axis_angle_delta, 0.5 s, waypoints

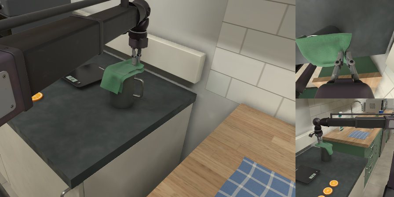R 374 -850 1028, 0 0 -100, -11 -99 0, 5. Camera -189 -206 1398, 51 -68 -53, -76 -65 9

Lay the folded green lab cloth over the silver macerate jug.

position: -0.2 -1.0 0.0; gripper: 2.9
